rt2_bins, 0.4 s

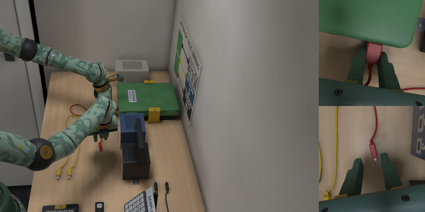R 487 58 79, -3 30 -95, 99 11 0, 29. L 562 262 46, 33 -4 -94, -11 -99 0, 20. Base. Camera 397 -927 1064, 23 74 -64, 97 -24 8

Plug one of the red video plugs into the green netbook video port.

0 128 128 128 128 128 128 188 118 129 127 128 128 128 255 129 128 128
